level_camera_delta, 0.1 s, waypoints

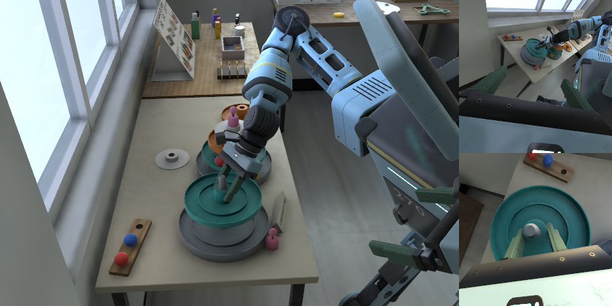R -27 736 850, -48 82 -30, -54 0 84, 43. L 241 438 438, -50 52 69, 72 -20 67, 110. Base. Camera 1649, -1 58 81, 100 1 0

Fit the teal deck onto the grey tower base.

R501541500500500500490 L500500500500500500500 B500500500
